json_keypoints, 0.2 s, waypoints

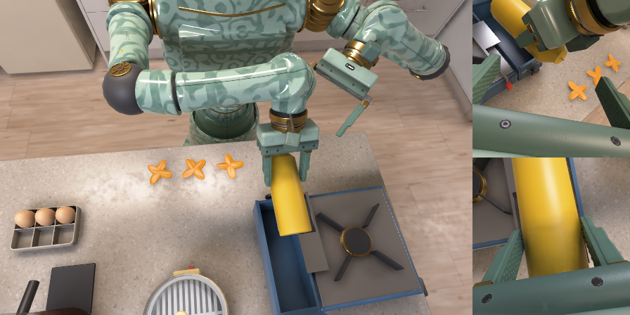R 547 68 200, 53 2 -85, 5 -100 0, 65. L 443 140 271, 57 -61 -55, -72 -69 2, 110. Camera 772 -87 772, -44 9 -89, 12 99 4
{"right": {"points": [483.9, 65.3, 301.8, 544.9, 110.5, 199.7, 549.1, 26.1, 199.8]}, "left": {"points": [375.0, 214.0, 336.4, 396.1, 95.5, 272.2, 490.1, 185.3, 269.0]}}

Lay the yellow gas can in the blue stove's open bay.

{"right": {"points": [493.9, 65.3, 299.4, 549.2, 104.5, 193.6, 552.5, 30.1, 194.0]}, "left": {"points": [374.5, 214.5, 336.5, 395.7, 96.0, 272.2, 489.7, 185.7, 269.1]}}
